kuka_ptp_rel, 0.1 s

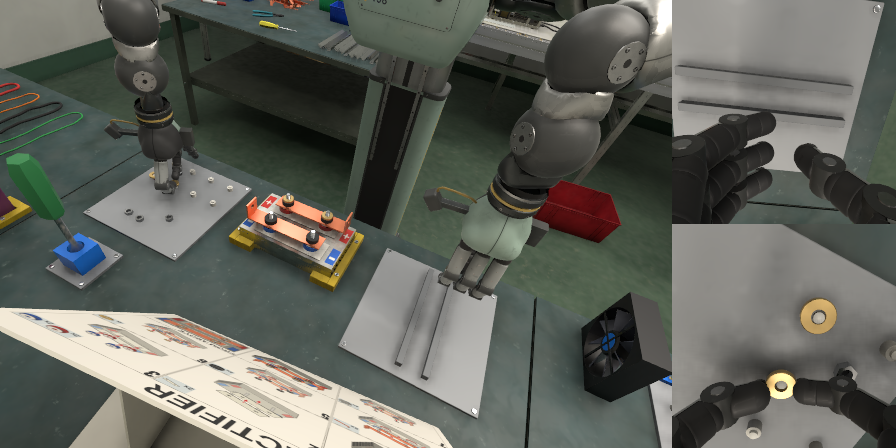R joints 102 46 -125 99 -62 4 -69, 521 -299 16, 0 1 -100, -86 -50 0, 13, tips 0 -18 129, 23 96 135, 0 13 131, -23 96 135. L joints 111 47 -118 104 -74 11 147, 525 281 120, 0 -1 -100, -100 -5 0, 13, tips 0 16 145, 23 -15 146, 0 -15 147, -23 -15 147. Torso joints 727. Base. Camera 903 200 517, -66 -23 -72, -44 89 12

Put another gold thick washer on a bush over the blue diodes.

R: PTP_REL {A1 0.10, A2 0.03, A3 0.03, A4 0.06, A5 -0.09, A6 0.05, A7 0.02}
R: GRIP(0.0)
R: SET_index({index_x 0.0, index_y -0.1, index_z -1.0})
L: GRIP(14.4)
